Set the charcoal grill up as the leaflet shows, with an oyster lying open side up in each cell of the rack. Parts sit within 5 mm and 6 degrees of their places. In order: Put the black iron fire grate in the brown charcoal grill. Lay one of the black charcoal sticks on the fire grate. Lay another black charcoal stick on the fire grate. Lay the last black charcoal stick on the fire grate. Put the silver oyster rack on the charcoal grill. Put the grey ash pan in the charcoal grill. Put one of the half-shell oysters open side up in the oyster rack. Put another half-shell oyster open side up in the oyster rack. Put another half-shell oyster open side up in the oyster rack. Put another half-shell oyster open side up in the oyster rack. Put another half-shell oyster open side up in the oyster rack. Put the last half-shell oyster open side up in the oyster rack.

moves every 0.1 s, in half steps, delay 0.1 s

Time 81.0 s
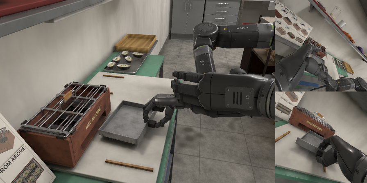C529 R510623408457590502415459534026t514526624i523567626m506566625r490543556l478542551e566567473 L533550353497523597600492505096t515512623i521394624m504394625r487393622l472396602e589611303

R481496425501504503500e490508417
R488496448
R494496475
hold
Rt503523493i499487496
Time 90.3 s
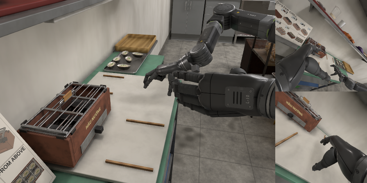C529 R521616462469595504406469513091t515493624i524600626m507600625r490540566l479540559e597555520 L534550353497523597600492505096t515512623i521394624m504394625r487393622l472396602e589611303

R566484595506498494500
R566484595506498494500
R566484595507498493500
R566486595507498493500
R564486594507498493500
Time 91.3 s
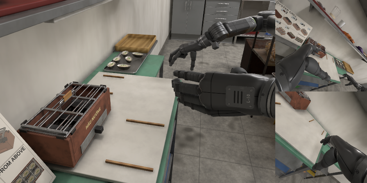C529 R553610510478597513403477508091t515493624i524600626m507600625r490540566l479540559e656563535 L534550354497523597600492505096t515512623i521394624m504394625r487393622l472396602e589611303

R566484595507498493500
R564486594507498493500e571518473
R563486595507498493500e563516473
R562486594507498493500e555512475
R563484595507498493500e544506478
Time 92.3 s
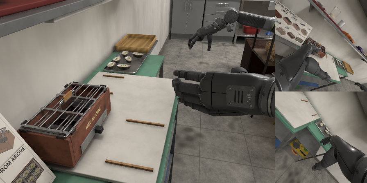C529 R585603558488597521401487503091t515493624i524600626m507600625r490540566l479540559e686571524 L534550354497523597600492505096t515512623i521394624m504394625r487393622l472396602e590611303

R563484593509498494500e501508498
R560486593509498494500
R562484594507500493500
R563484593507500493500
R563484593507498493500
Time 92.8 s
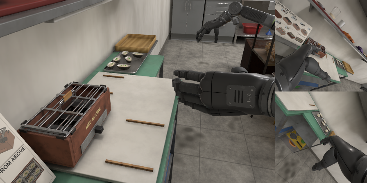C529 R601600582493596527400492501091t515493624i524600626m507600625r490540566l479540559e686572523 L534550354497523597600492505096t515512623i521394624m504394625r487393622l472396602e589611303

R564484594507498493500
R562484594507498493500
R561486592507500493500
R558486590509498494500
R550486575
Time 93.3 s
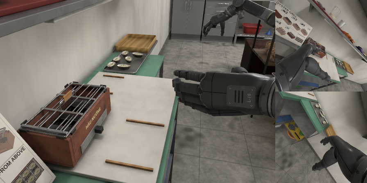C529 R617597606497595531400497499091t515493624i524600626m507600625r490540566l479540559e679568528 L534550354497523597600492505096t515512623i521394624m504394625r487393622l472396602e589611303

R536488555505500496500
R521492531
R508494514
R501496503
R498498499501500498500
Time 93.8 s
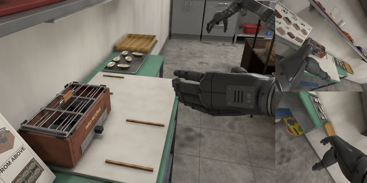C529 R624595617499594534400499498091t515493624i524600626m507600625r490540566l479540559e669563532 L534550354497523597600492505096t515512623i521394624m504394625r487393622l472396602e589611303

hold
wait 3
R498496496
R497496493
R495498492
hold
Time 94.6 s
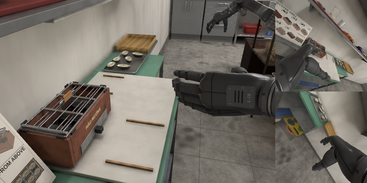C529 R624595616499594534400500498091t515493624i524600626m507600625r490540566l479540559e669563532 L534550354497523597600492505096t515512623i521394624m504394625r487393622l472396602e589611303

hold
hold
B500498504
B502492513
B504483527
B507475541
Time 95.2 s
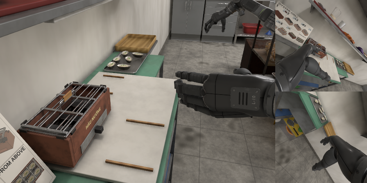C529 R619594617498594534400500496091t515493624i524600626m507600625r490540566l479540559e667564533 L535550352495523597599493507096t515512623i521394624m504394625r487393622l472396602e590611303

B509468554
B511462563
B513457571
R498498499 B514454575
B515453578
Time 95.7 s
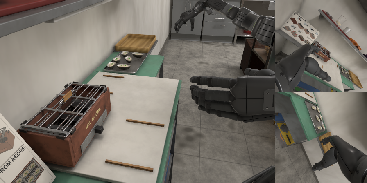C529 R567595625491594533403500475091t515493624i524600626m507600625r490540566l479540559e635564551 L542550349474523594596493528096t515512623i521394624m504394625r487393622l472396602e605611311

B514454577
B514455575
B512459569
B511463561
B508470549
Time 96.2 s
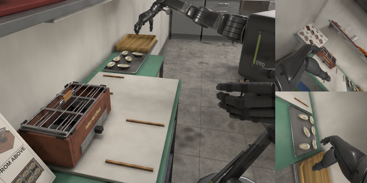C529 R502595618483594529414500450091t515493624i524600626m507600625r490540566l479540559e587564566 L551550345450523583585492553096t515512623i521394624m504394625r487393622l472396602e623611326

B506478537
B504486524
hold
hold
hold
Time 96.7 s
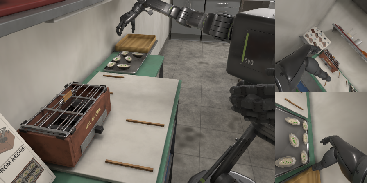C529 R479595611480594528419500442091t515493624i524600626m507600625r490540566l479540559e565564568 L554550344442523578579492561096t515512623i521394624m504394625r487393622l472396602e629611334

hold
hold
hold
hold
hold
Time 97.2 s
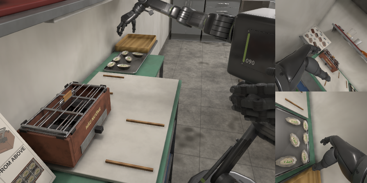C529 R479595611480594527419500442091t515493624i524600626m507600625r490540566l479540559e565564568 L554550345442523578579492561096t515512623i521394624m504394625r487393622l472396602e629611334

hold
hold
hold
R498508480498494499500t500502500i500499500m500498500
R499520460498486496500t500503501
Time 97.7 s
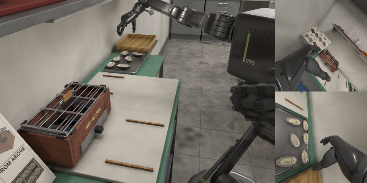C529 R479595611480594527419500442091t515494624i524600626m507600625r490540566l479540559e565564568 L554550344442523578579492561096t515512623i521394624m504394625r487393622l472396602e629611334

R498534438496476495500t500510502i499496501m500495500r500500498l500500498
R498542423495470492500t500501500i500501500m500499500r499500500l500499500
R497548414494466491500t500506500i500498500m500497500r500500499l500500499
R496550408492466490500t500510501i500495501m500495500r500500497l500500498
R496552408491466492500t500496499i500502499m500501500r500500501l500500501
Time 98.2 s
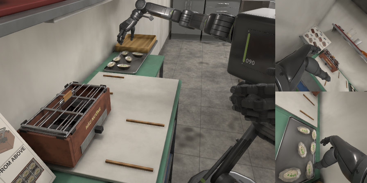C529 R479605594480596519434502425081t515501626i524597626m506596625r490540565l479539558e568567568 L554550344442523578579492561096t515512623i521394624m504394625r487393622l472396602e629611334

R496550411491466492500i500502499m500504500
R497548414494466491500r500500502l500500502
R497544421494468491500
R498534438494476494500
R498522457495484497500
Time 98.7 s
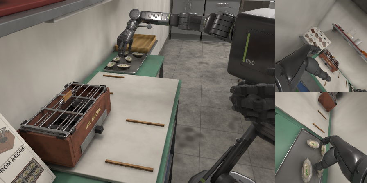C529 R478618574483598509457501410087t515496625i524598625m507598625r490540566l478539559e566569567 L554550344442523578579492561096t515512623i521394624m504394625r487393622l472396602e629611334

R500510477498492499500
hold
hold
hold
hold
R499498497 B500499501
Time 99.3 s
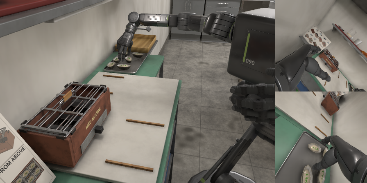C529 R478620570484598507462500407088t515496625i524598625m507598625r490540566l478539559e564569567 L554550344442523578579492561096t515512623i521394624m504394625r487393622l472396602e629611334

B496491509
B491478524
B486465538
B484460543
R496504510498500499500 B485462540
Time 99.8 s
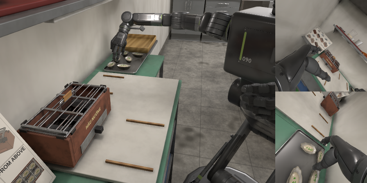C529 R467620568483598506469500405088t515496625i524598625m507598625r490540566l478539559e555569571 L561551349437523574574492566096t515512623i521394624m504394625r487393622l472396602e634611342

R500498500 B489472529
B495487514
hold
hold
hold
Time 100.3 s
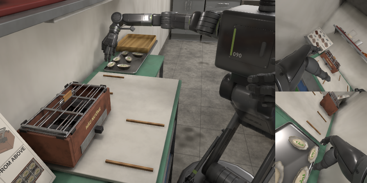C529 R457620567483598504476500403088t515496625i524598625m507598625r490540566l478539559e543569578 L565550355431523569570492571096t515512623i521394624m504394625r487393622l472396602e641611356

hold
hold
hold
hold
hold
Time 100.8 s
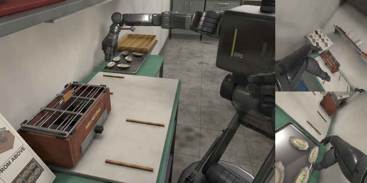C529 R457620568483599504476500403088t515496625i524598625m507598625r490540566l478539559e543569577 L565550356432523569570493571096t515512623i521394624m504394625r487393622l472396602e640611356

hold
hold
R499514497
R496530495
R497542493
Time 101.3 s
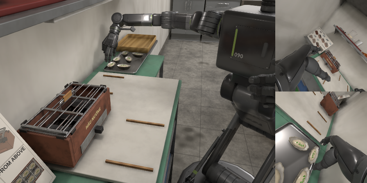C529 R457622567483599504476500403088t515496625i524598625m507598625r490540566l478539559e543569577 L565550356432523569570492571096t515512623i521394624m504394625r487393622l472396602e641611356

R498540496
R501534498502498501500
R501526498
R501514498
hold
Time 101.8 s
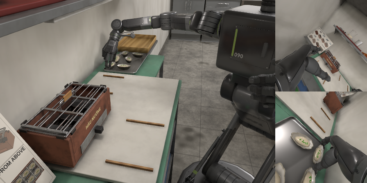C529 R457631567483598505477500403088t515496625i524598625m507598625r490540566l478539559e541570577 L565550356432523569570492571096t515512623i521394624m504394625r487393622l472396602e641611356

hold
Rt500502500i500497500m500497500
Rt500505500i500495500m500495500
hold
Rt500504500i500495500m500495500
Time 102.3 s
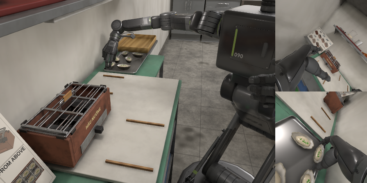C529 R457631567483598504477500403081t515499625i524594625m506595625r490540566l478539559e541570576 L565550356432523569570492571096t515512623i521394624m504394625r487393622l472396602e641611356

Rt500499500i500495500m499500500
Ri500499500
Rt500506501m500499500
Rt500512501i500498500m500496500r500500497l501500498
R501496498t500514501i499494501m500494500
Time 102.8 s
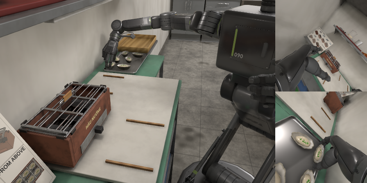C529 R457631567483598504477500403079t515500625i524592625m506594625r490540566l478539559e541570577 L565550356432523569570492571096t515512623i521394624m504394625r487393622l472396602e641611356

R501486498t500511501i499493501m500493500r500500497l501500497
R501470498r500500497
R500454496t500510500r500500497l500500498
R501446498t500511500r500500497l500500498
R502450497r500500497l500500498
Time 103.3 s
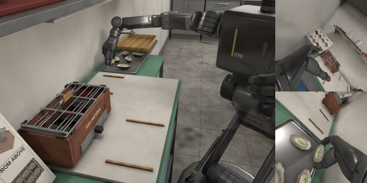C529 R457625567483598504477500403076t515501625i524591626m505593626r490540561l479539556e542570577 L565550356432523569570492571096t515512623i521394624m504394625r487393622l472396602e641611356

R501458498
R499476497r500501497l500501498
hold
hold
Rr499501499l500501498
hold
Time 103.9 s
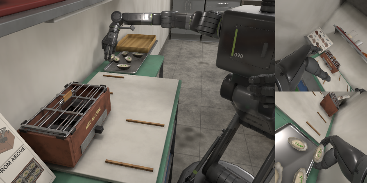C529 R457619567483598504477500403076t515501624i524591626m505593626r490541557l478541552e542569577 L565550356432523569570492571096t515512623i521394624m504394625r487393622l472396602e641611356

hold
R497488475t501511501r500502499
R491480450
R487470419500500500500
R484464401
R481460390
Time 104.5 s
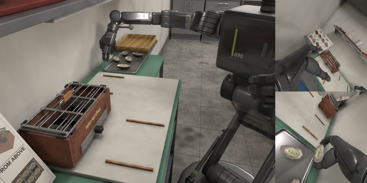C529 R455615556483598504476500403076t515501625i524591626m505593626r490543556l478541551e542568577 L565550356432523569570492571096t515512623i521394624m504394625r487393622l472396602e641611356

R481458387
R481458387
R482458388
R481460387
R482458385
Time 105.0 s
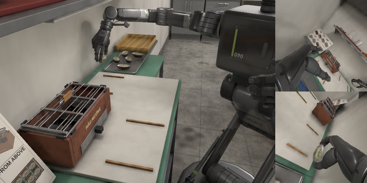C529 R450606529483598505476500403076t515501625i524591626m505593626r490543556l478541551e535564574 L565550356432523569570492571096t515512623i521394624m504394625r487393622l472396602e641611356

R482458385
R482460388
R481462387
R482464388
R482466385
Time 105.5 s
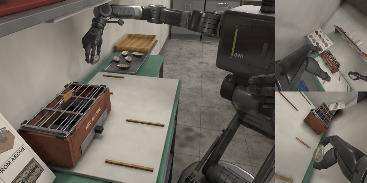C529 R445596501483599504476500403076t515501625i524591626m505593626r490543556l478541551e522559564 L565550356432523569570492571096t515512623i521394624m504394625r487393622l472396602e640611356

R482470385e449468438 Le500500500
R482476385e450464432
R480478384499502502500
R481484382
R483488383t499511500l500501500
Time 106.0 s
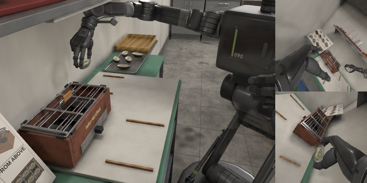C529 R440591473483599504476500403076t515501625i524591626m505593626r490543556l478541551e510551548 L565550356432523569570492571096t515512623i521394624m504394625r487393622l472396602e640611356

R482492381
R481496382
R483496383e470486397
R483496383e477484392
R484496382
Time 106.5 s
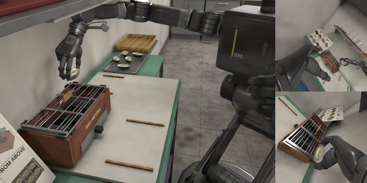C529 R435590444484599504476500403076t514501624i524591626m505593626r490543556l478542551e500547524 L565550355432523569570492571096t515512623i521394624m504394625r487393622l472396602e640611356

R483496383
R482498388
R484504401
R492520434
R497536470t501511501
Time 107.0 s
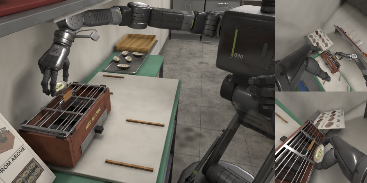C529 R431591417484599504476500403076t514501624i524591626m505593626r490543556l478542551e498547493 L565550355432523569570492571096t515512623i521394624m504394625r487393622l472396602e640611356

R499540497
R500532504t501508501i499495500m501496500
R500520504t500503500i500498500m500499500
Rt499500500i500501500m500501500
Rt500499500i500502500m500502500
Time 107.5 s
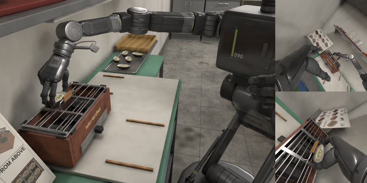C529 R430599415483598504476500403077t515500624i524592626m506593626r490543556l478542551e499552489 L565550355432523569570492571096t515512623i521394624m504394625r487393622l472396602e641611356

Rt500499500i500502500m500502500
Rt500498500i500503500m500502500
Rt500494500i500506500m500505500r500499501l500499501
Rt500494500i500506500m500506500r500499502l501497503
Rm501505500r500498506l501497506
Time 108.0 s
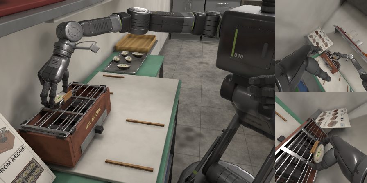C529 R430599415483598504476500403088t515495624i524598626m505598626r490543556l478542551e499552489 L565550355432523569570492571096t515512623i521394624m504394625r487393622l472396602e641611356

Ri499502500r500499504l501499504
Rr500499507l500500502
Rr500499505l500500502
Rr500499503
Rr500500502
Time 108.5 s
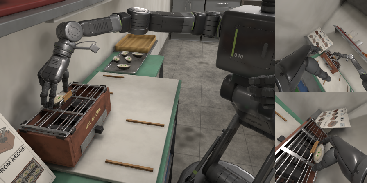C529 R430599415483598504476500403094t515492624i523601626m506601626r490540565l478539557e498552489 L565550355432523569570492571096t515512623i521394624m504394625r487393622l472396602e640611356

Rr500500501l501500502
hold
hold
Rl500500501
R504498505
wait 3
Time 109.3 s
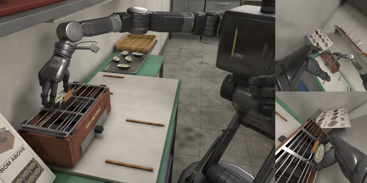C529 R430599415483598504476500403094t515492624i523601626m506601626r490540566l479539559e498552490 L565550355432523569570492571096t515512623i521394624m504394625r487393622l472396602e640611356

R505476503
R509456501e501474498
R510444499e504470498
R510454499e503476495
R507470500e502488497
Re500494496
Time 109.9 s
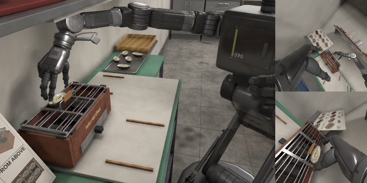C529 R432590415483598504476500403094t515492624i523601626m506601626r490540566l479539559e499547491 L565550355432523569570492571096t515512623i521394624m504394625r487393622l472396602e641611356

hold
hold
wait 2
Rt500499500i499501500m499493499
Rt500498499i496502499m498471493
Rt501497499i494503498m499449472
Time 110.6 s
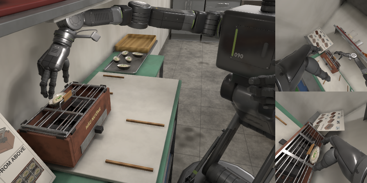C529 R432589415483598504476500403094t515492624i523602626m506600625r490540566l479539559e499546490 L565550355432523569570492571096t515512623i521394624m504394625r487393622l472396602e641611356

Rt501496499i494503498m500453457
Ri496505498m503473461
hold
Rm500497492
Rm500500495
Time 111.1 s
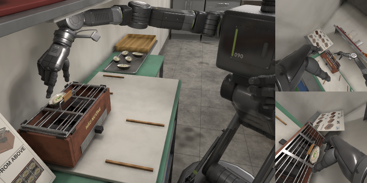C529 R432589415483598504476500403071t515488623i516603625m506544579r490540566l479539559e499546490 L565550355432523569570492571096t515512623i521394624m504394625r487393622l472396602e641611356

hold
Re498514499
hold
Re497528498
Re498528496
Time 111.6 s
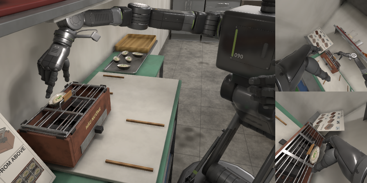C529 R432589415483598504476500403072t515488623i516605624m506544574r490540566l479539559e499548491 L565550355432523569570492571096t515512623i521394624m504394625r487393622l472396602e640611356

Re497530493
Re497528489
hold
Re501526491
Re499528486
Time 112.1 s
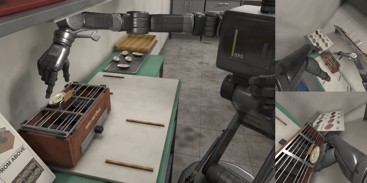C529 R432589415483598504476500403072t515488623i516605624m506544574r490540566l479539559e498554490 L565550355432523569570492571096t515512623i521394624m504394625r487393622l472396602e641611356

Re502532485
hold
hold
hold
R505500522500508500500t500504501i500496501
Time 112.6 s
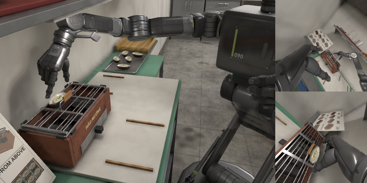C529 R432589415483598504476500403072t515488623i516605624m506544574r490540566l479539559e498559488 L565550355432523569570492571096t515512623i521394624m504394625r487393622l472396602e641611356

R509502546502518501500t500510501i500490501
R513506574502528504500t499512501i499488501
R518506589502534504500t499512500i499491499
R521508600502538504500t500504501i500499500
R520508601504540505500t500509501i500494501m500500498r500500498l500500498
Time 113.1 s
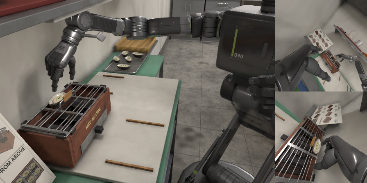C529 R434591427482598508460500408052t515500624i515591626m506544574r490540566l479539559e497563504 L565550355432523569570492571096t515512623i521394624m504394625r487393622l472396602e641611356

R521510600504540505500t500502500i500498500m500500499r499500500l501500500
R521510600504540505500t500506500i500493500r500500499
R521508600505538503500t500508500i500492500m500500497r500500497l500501498
R519508599503538502500t500499500i500502500m500500501r500500501l500500501
R521508600503540502500l500500501
